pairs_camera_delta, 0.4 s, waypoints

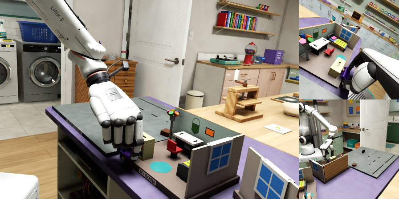R -63 140 708, 4 94 34, 63 25 -74, 25, tips 22 34 176, 21 97 178, 9 64 89, -15 61 80, -31 59 72. Base. Camera 378, 10 -96 -26

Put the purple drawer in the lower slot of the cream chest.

position x=+4 y=+0 z=+3 rotation rx=-10.5 ry=-4.7 rz=+12.3 grip=-15 thumb thumb_x=+1 thumb_y=+14 thumb_z=-3 index index_x=+3 index_y=-14 index_z=-3 middle middle_x=+0 middle_y=+0 middle_z=+0 ring ring_x=+0 ring_y=+0 ring_z=+0 little little_x=+1 little_y=-1 little_z=+1 | base forward=+0 left=+0 turn_left=+0.0
